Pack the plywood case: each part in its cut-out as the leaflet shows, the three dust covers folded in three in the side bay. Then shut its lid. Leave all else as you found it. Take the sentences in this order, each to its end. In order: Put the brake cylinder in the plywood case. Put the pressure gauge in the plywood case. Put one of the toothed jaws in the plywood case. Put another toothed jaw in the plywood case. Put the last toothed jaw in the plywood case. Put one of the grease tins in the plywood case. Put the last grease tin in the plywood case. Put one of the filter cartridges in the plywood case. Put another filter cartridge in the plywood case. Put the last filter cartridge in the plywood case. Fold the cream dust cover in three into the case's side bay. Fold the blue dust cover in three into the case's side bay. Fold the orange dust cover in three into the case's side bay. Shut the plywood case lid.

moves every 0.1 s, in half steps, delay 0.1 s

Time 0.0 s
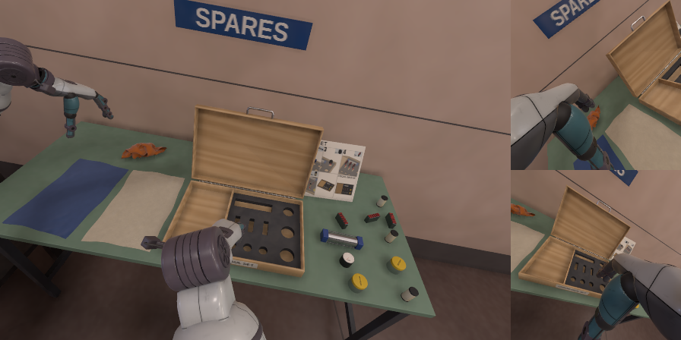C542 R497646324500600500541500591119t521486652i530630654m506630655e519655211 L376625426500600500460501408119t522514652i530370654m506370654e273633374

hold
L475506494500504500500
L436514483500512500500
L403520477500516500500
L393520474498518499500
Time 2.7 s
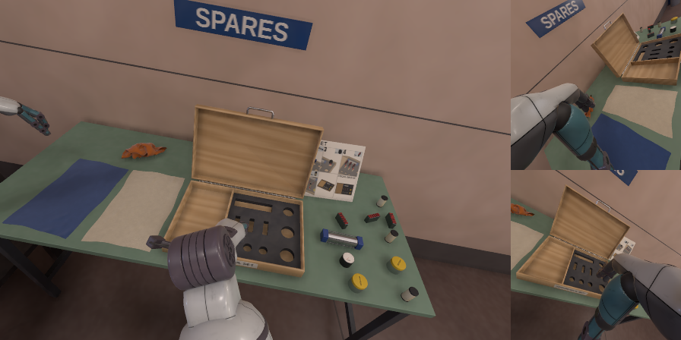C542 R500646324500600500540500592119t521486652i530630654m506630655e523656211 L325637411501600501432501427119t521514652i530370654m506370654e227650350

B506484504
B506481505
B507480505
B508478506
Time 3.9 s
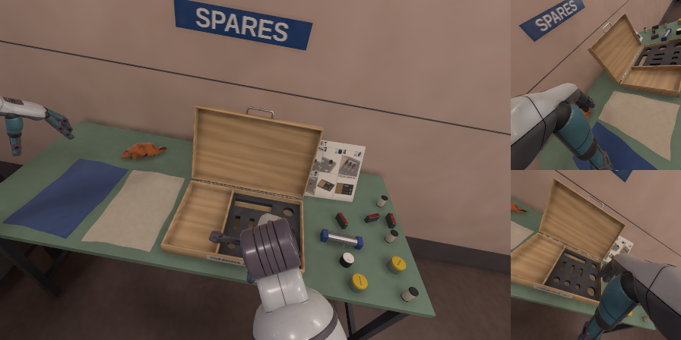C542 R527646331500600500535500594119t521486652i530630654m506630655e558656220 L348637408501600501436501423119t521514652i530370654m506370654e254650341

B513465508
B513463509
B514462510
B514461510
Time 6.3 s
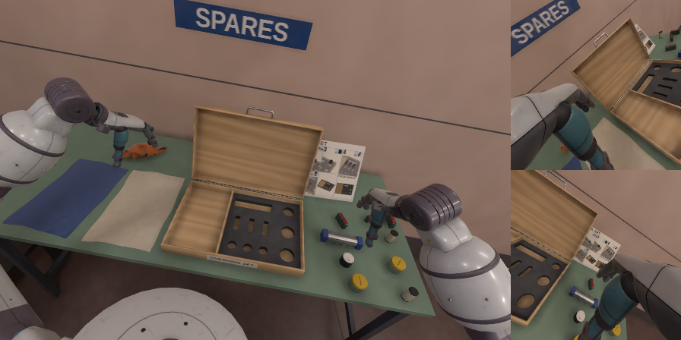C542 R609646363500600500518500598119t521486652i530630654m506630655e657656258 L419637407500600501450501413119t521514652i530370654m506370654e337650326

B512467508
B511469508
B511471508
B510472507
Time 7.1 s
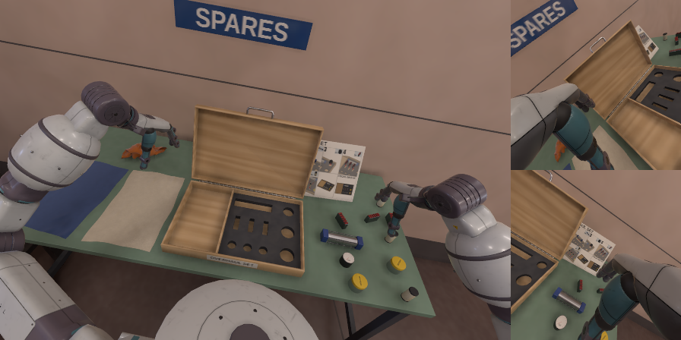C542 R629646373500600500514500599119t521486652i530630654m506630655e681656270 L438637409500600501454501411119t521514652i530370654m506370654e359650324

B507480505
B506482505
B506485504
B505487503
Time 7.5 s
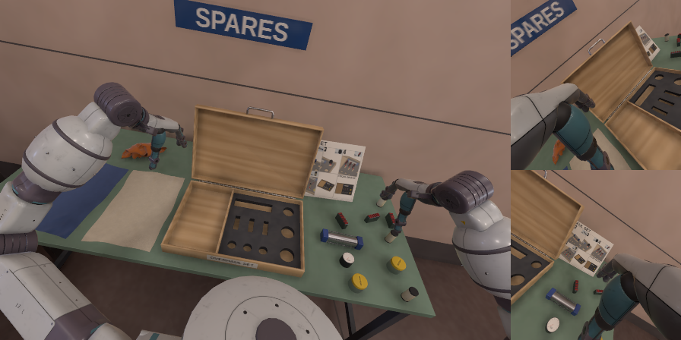C542 R636646377500600500512500599119t521486652i530630654m506630655e691656276 L445637410500600501456501410119t521514652i530370654m506370654e367650323

B504489503
B503490503
B503492502
B502495501
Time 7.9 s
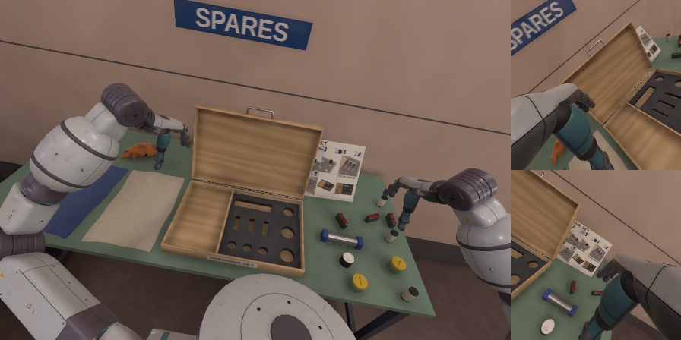C542 R639646379500600500512500599119t521486652i530630654m506630655e694656278 L447637411500600501456501410119t521514652i530370654m506370654e370650323

B501497500
hold
hold
hold
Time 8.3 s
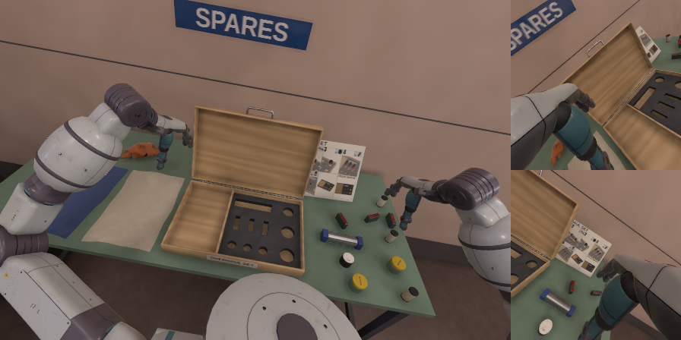C542 R641646380500600500511500599119t521486652i530630654m506630655e696656278 L449637411500600501456501410119t521514652i530370654m506370654e372650323

hold
R494530508t500501500i500499500m500499500
R487562518500502500500t500504501i500496501m500496500
R486578522t500507501i500493501m500493500
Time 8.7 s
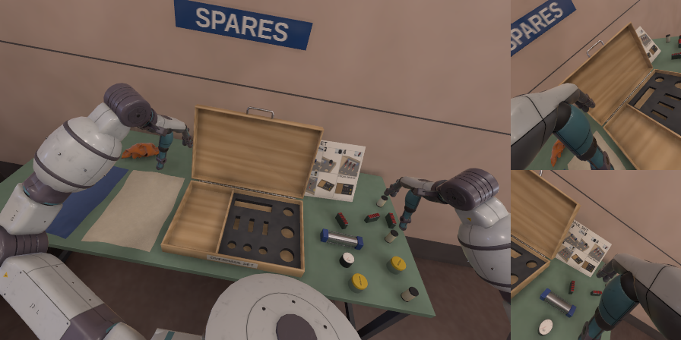C542 R640648380500600500511500599119t521487652i530629654m506630655e696656278 L449637411500600501456501410119t521514652i530370654m506370654e372650323

R486576522t500509501i500491501m500490500
R485574521t500510500i500490500m500489500
R485574521502502501500t500510500i500490500m500489500
R485574521t500511500i500490500m500489500
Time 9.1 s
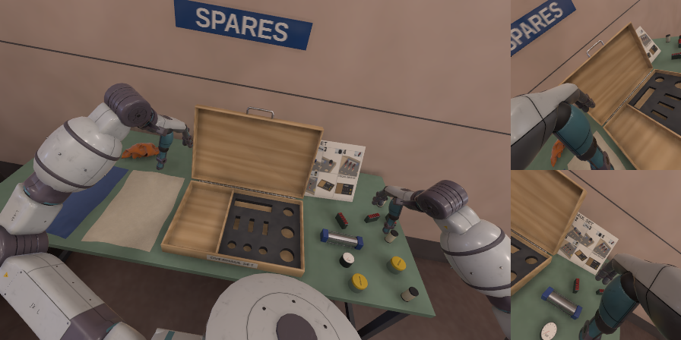C542 R637664385500600499512501599101t522497653i530618655m506619654e696661277 L449637411500600501456501410119t521514652i530370654m506370654e372650323

R486574519500502500500t500504500i500499500m500499500
R486574519500502500500t500517500i500491500m500495500e499514502
R485574521t500502500i500499500m500498500e500512500
R485576521t500501500i500497500m500495500
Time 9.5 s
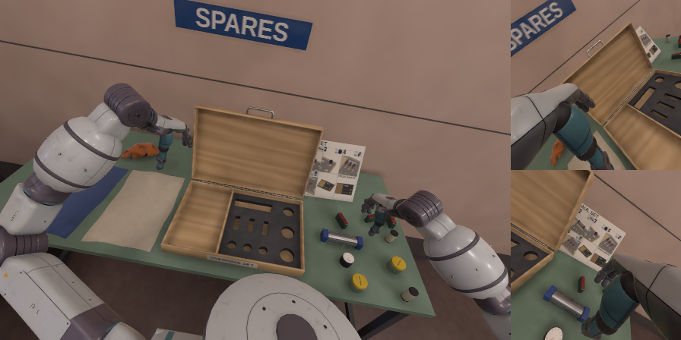C542 R634680389500600499514501599083t522508653i530610655m506612655e696664277 L449637411500600501456501410119t521514652i530370654m506370654e372650323

R485574521502502501500t500496500
R485574521i500499500
R485574521500502500500
R485574521500502500500
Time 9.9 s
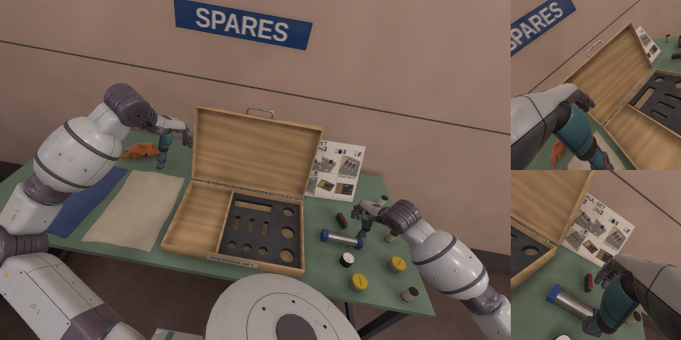C542 R630698394500600500515500599077t522509653i530607655m506607655e696670279 L449637411500600501456501410119t521514652i530370654m506370654e372651323

R486568519
R492544511
R498516503
R500500500
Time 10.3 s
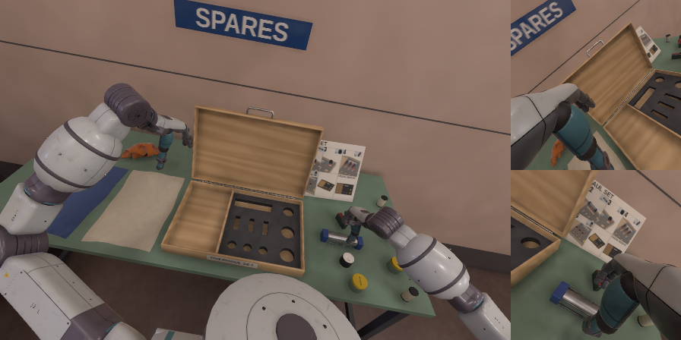C542 R628709397500600499516501599077t522509653i530607655m506607655e695673281 L449637411500600501456501410119t521514652i530370654m506370654e372651323

hold
R500504500
R500522500
R500540500
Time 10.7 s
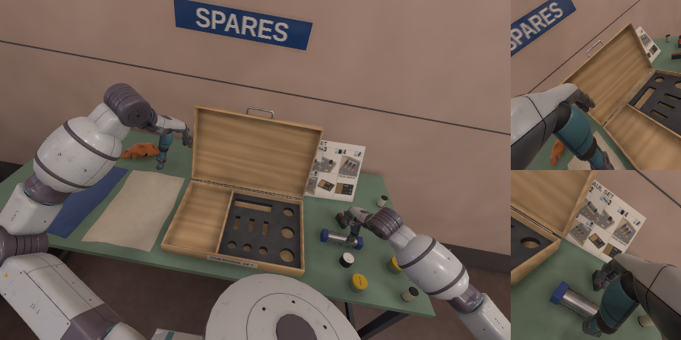C542 R628709397500600500516500599077t522509653i530607655m506607655e695673281 L449637411500600501456501410119t521514652i530370654m506370654e372651323

R500550503e501506496
R500552503
R499552502501502498500
R498548499
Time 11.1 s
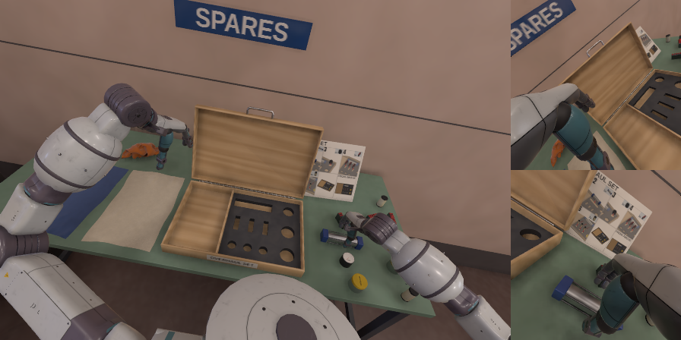C542 R628719397500600500516500599077t522509653i530607655m506607655e695675280 L449637411500600501456501410119t521514652i530370654m506370654e372651324

R500530500
hold
R500502500
hold
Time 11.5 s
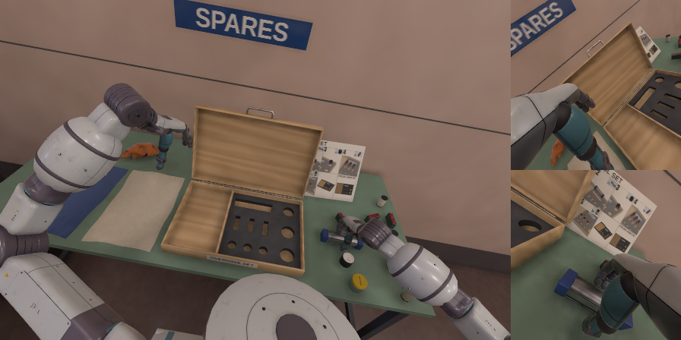C542 R628725397501600500517500599077t522509653i530607655m506606654e695677280 L449637411500600501456501410119t521514652i530370654m506370654e372651324

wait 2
Rt500503500i500498500m500497500
Rt500504500i500497500m500495500
Rt500504500i500497500m500495500
Rt500504500i500496500m500495500
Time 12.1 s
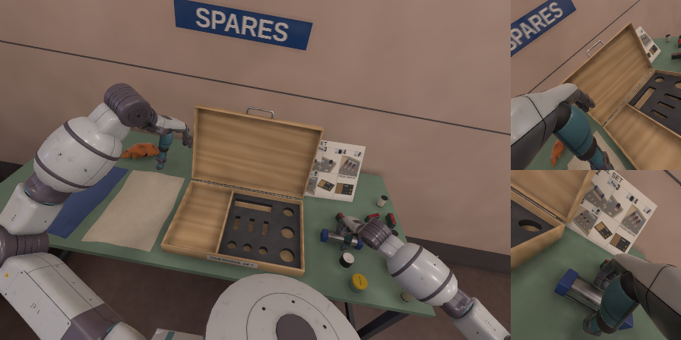C542 R628726397501600500517500599071t522512653i530605655m506603655e695677280 L449637411500600501456501410119t521514652i530370654m506370654e372651324

Rt500504500i500496500m500495500
Rt500504500i500496500m500495500
Rt500504500i500496500m500495500
Rt500504500i500495500m500495500
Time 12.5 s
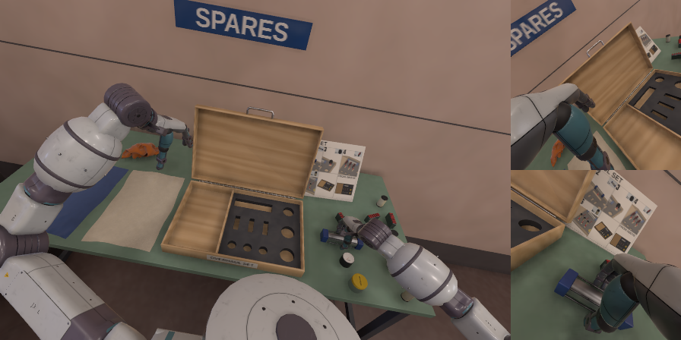C542 R628726397501600500517500599060t522517653i530600655m506596655e695677280 L449637411500600501456501410119t521514652i530370654m506370654e372651324

Rt500504500i500495500m500495500
Rt500504500i500494500m500495500
Rt500504500i500494500m500495500
Rt500504500i500494500m500495500
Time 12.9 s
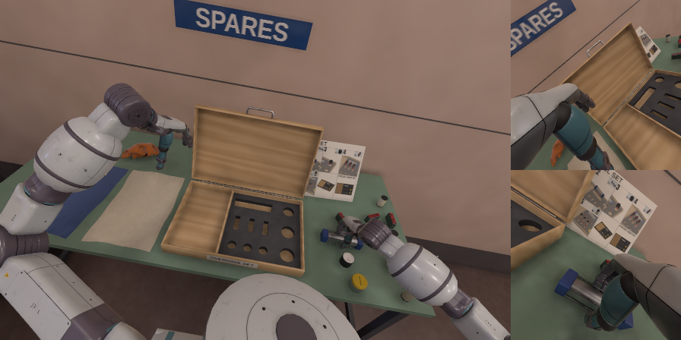C542 R628726397501600500517500599049t522522653i530593655m506590655e695677280 L449637411500600501456501410119t521514652i530370654m506370654e372651324

Rt500504500i500493500m500495500
Rt500504500i500493500m500495500
Rt499505500i500493500m500495500
Rt499505500i500496500m499500500
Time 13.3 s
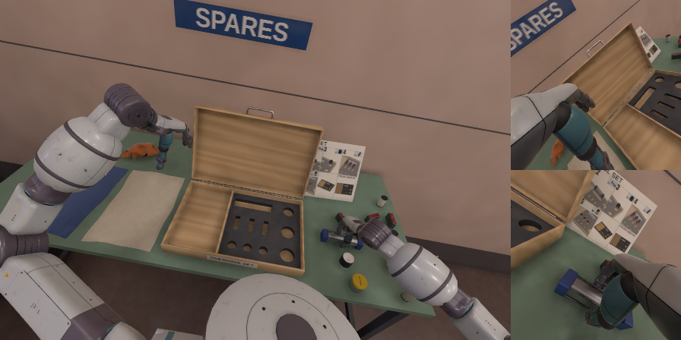C542 R628726397501600500517500599038t522526653i530585655m506585655e695677280 L449637411500600501456501410119t521514652i530370654m506370654e372651324

Rt500505500i500499500m500501500
Rt500505499i500495499m500497499
Rt501515496i500487496m500493498
Rt502525493i500480494m500489497
Rt503529491i500479493
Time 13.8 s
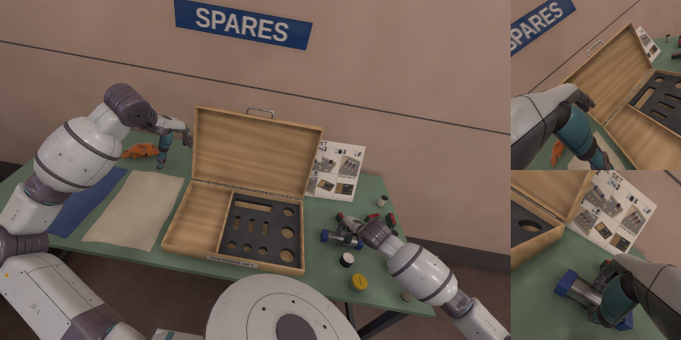C542 R628726397501600500517500599033t521529653i530582655m506583654e695677280 L449637411500600501456501410119t521514652i530370654m506370654e372651324

Ri500479494m501490497
hold
hold
Ri499479493
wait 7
R497480500
R497460500
R496444502
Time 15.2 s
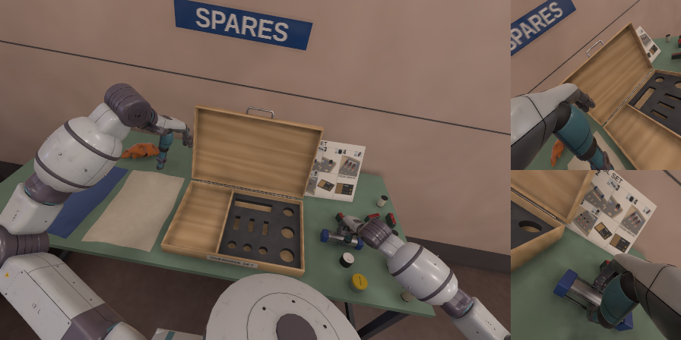C542 R628722397500600500517500599031t522530653i530582655m506582655e695676280 L449637411500600501456501410119t521514652i530370654m506370654e372651324

R493440503
R480444510
R466448520
R457450526
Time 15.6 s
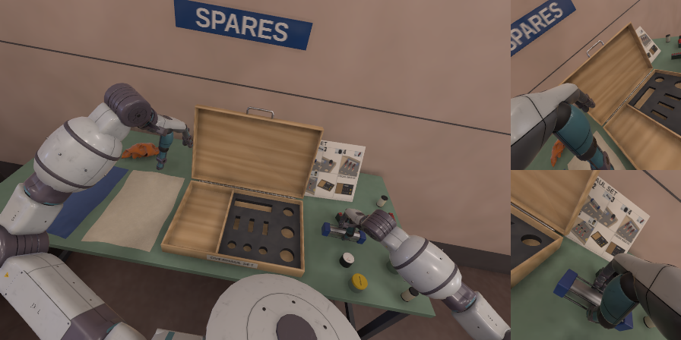C542 R625713399500600500517500599031t522530653i530582655m506582655e694675283 L449636411500600501456501410119t521514652i530370654m506370654e372651324

R453452528e481496558
R437468529500498500500e472500569
R417486529e469506577
R407498529e461512585
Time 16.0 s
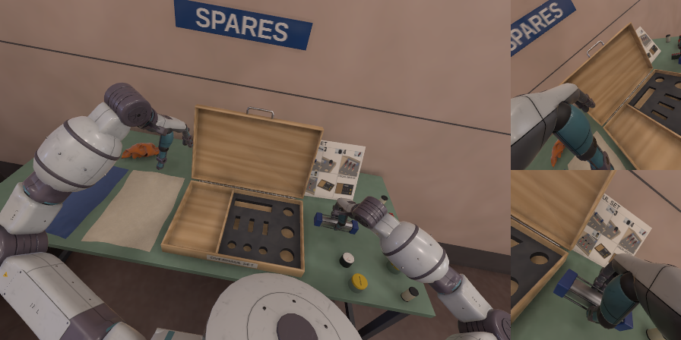C542 R611705405500600500516500599031t522530653i530582655m506582655e688675300 L449637410500600501456501410119t521514652i530370654m506370654e372650323

R407496534500498500500e456512584
R408496532e449512584
R409498530e450508580
R407496529
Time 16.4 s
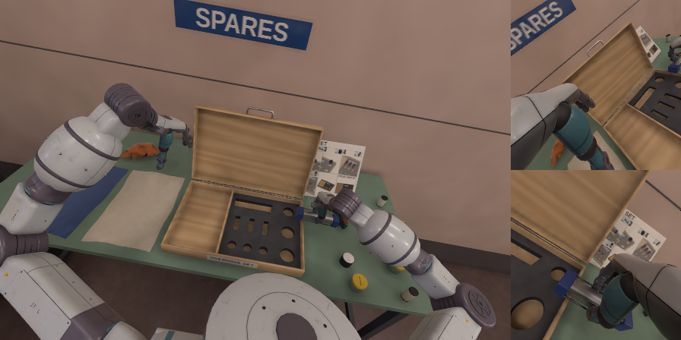C542 R593705411500600500515500599031t522530653i530582655m506582655e680677314 L449637411500600501456501410119t521514652i530370654m506370654e372650323

R409496530501498498500
R408496532
R409498530502498501500
R407496529
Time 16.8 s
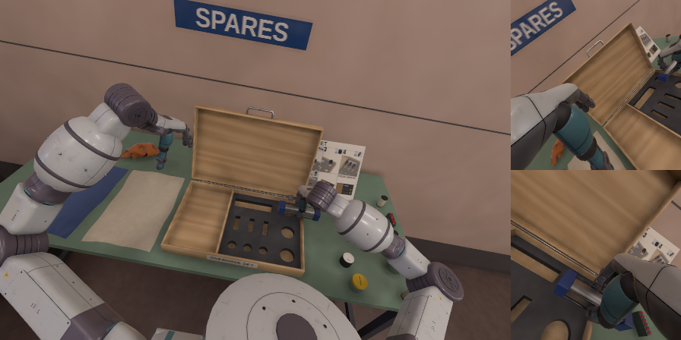C542 R574705418500600500514500599031t522530653i530582655m506582655e667678330 L449637411500600501456501410119t521514652i530370654m506370654e372650323

R407496529500498500500
R409496530
R409496530500498500500
R409496530502498501500
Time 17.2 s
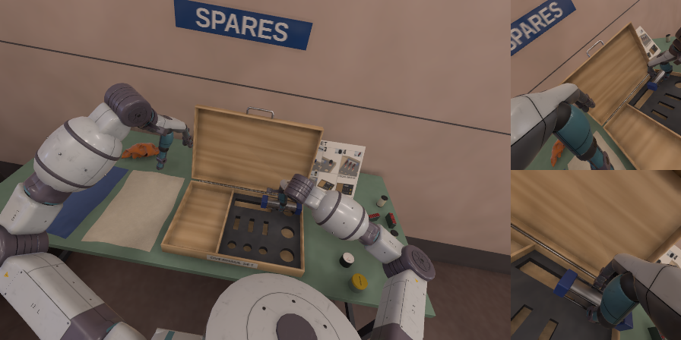C542 R552705425500600499513501599031t522530653i530582655m506582655e648678347 L449637411500600501456501410119t521514652i530370654m506370654e372650323

R410498529
R424504527
R438512524
R446516523
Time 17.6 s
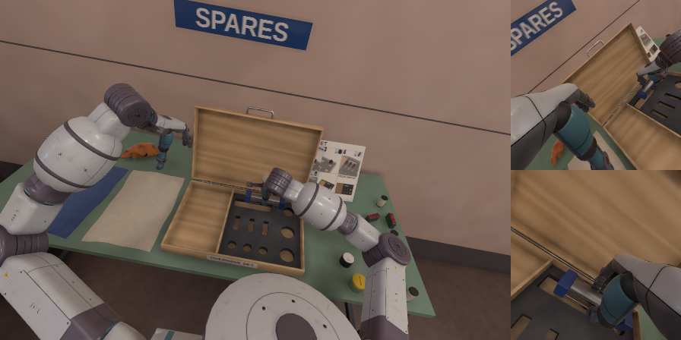C542 R536707431500600500512500599031t522530653i530582655m506582655e634678355 L448637411500600501456501410119t521514652i530370654m506370654e372650323

R450518521
R467522515
R483528507
R493532503
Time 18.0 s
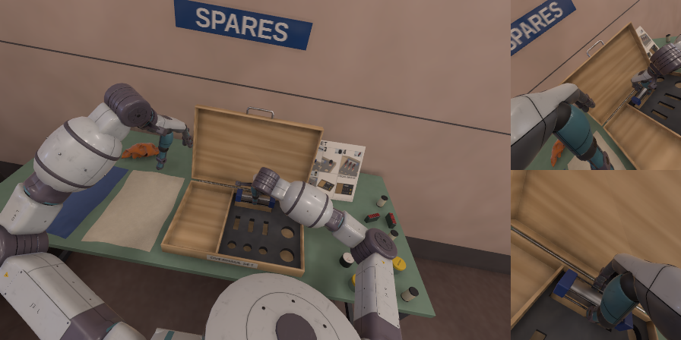C542 R528712434500600500512500599031t522530653i530582655m506582655e628679358 L448637411500600501456501410119t521514652i530370654m506370654e372650323

R493530503
R496518502
hold
hold
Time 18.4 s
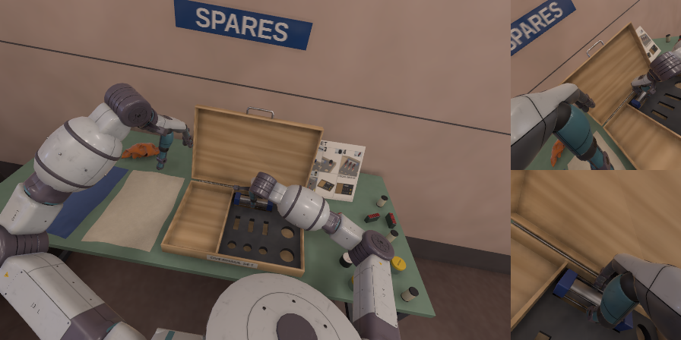C542 R527717435500600500512500599031t522530653i530582655m506582655e627683358 L449637411500600501456501410119t521514652i530370654m506370654e372650323

hold
hold
hold
R501498498501500498500
R504498498502502497500
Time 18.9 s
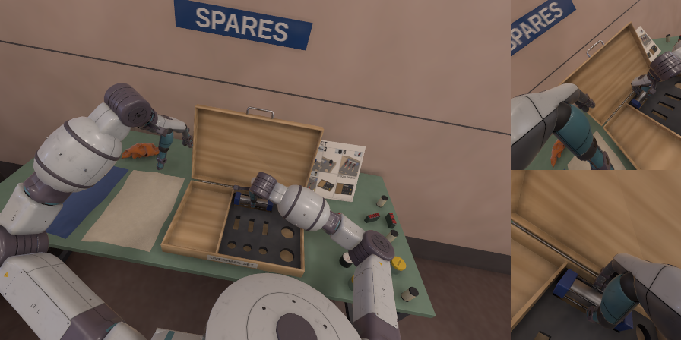C542 R527717434500600500512500599031t522530653i530582655m506582655e627683358 L449637411500600501456501410119t521514652i530370654m506370654e372650323

R504500498
R503500500
R500504500t504529492m500489496
R500506500
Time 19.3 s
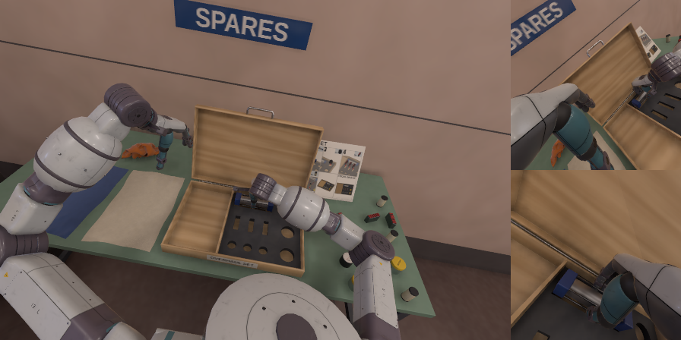C542 R528718434501600501513499599031t522530653i530582655m506582655e627683358 L449637411500600501456501410119t521514652i530370654m506370654e372650323

R500506500
R500506500
R500506500
R501506498
